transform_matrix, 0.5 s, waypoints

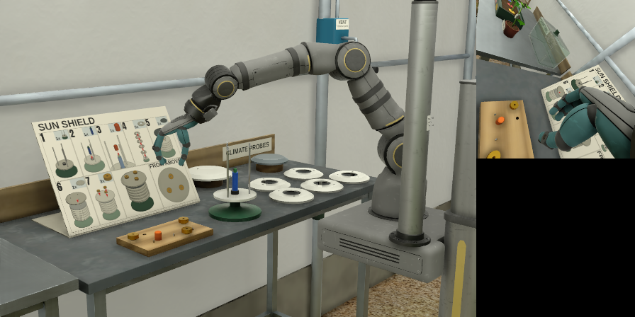R 400 452 1033, 4 3 -100, 79 61 5, 31, tips 13 18 105, 18 61 105, 3 61 105. Base. Camera -687 1350 1355, 68 -70 -22, -72 -70 0
matrix: -0.611 0.790 0.038 0.400 0.791 0.611 0.032 0.452 0.003 0.050 -0.999 1.033; gripper: 0.031; thumb: 0.013 0.018 0.105; index: 0.018 0.061 0.105; middle: 0.003 0.061 0.105
base: 0.000 0.000 0.000

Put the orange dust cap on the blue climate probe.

matrix: -0.220 0.963 0.153 0.381 0.975 0.218 0.030 0.510 -0.005 0.156 -0.988 0.904
